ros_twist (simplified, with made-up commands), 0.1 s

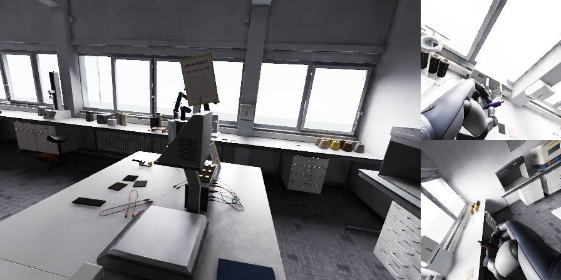R 402 -321 674, 82 44 -38, 43 -90 -10, 2, tips 18 34 106, 19 57 108, 6 45 63, -10 43 56, -22 42 51. L 383 373 674, 82 -44 -38, -43 -90 10, 1, tips 17 -35 106, 18 -57 108, 6 -45 62, -10 -43 56, -22 -42 51. Base. Camera -1090 -2281 761, 57 79 -25, 82 -57 7

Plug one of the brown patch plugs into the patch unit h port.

right_twist: {linear: {x: 0.000, y: 0.000, z: 0.000}, angular: {x: 0.00, y: 0.00, z: 0.00}}
right_gripper: {position: 0.000}
right_thumb: {thumb_x: 0.000, thumb_y: 0.000, thumb_z: 0.000}
right_index: {index_x: 0.000, index_y: 0.000, index_z: 0.000}
right_middle: {middle_x: 0.000, middle_y: 0.000, middle_z: 0.000}
right_ring: {ring_x: 0.000, ring_y: 0.000, ring_z: 0.000}
right_little: {little_x: 0.000, little_y: 0.000, little_z: 0.000}
left_twist: {linear: {x: 0.000, y: 0.000, z: 0.000}, angular: {x: 0.00, y: 0.00, z: 0.00}}
left_gripper: {position: 0.000}
left_thumb: {thumb_x: 0.000, thumb_y: 0.000, thumb_z: 0.000}
left_index: {index_x: 0.000, index_y: 0.000, index_z: 0.000}
left_middle: {middle_x: 0.000, middle_y: 0.000, middle_z: 0.000}
left_ring: {ring_x: 0.000, ring_y: 0.000, ring_z: 0.000}
left_little: {little_x: 0.000, little_y: 0.000, little_z: 0.000}
cmd_vel: {linear: {x: 0.029, y: 0.000}, angular: {z: -0.04}}
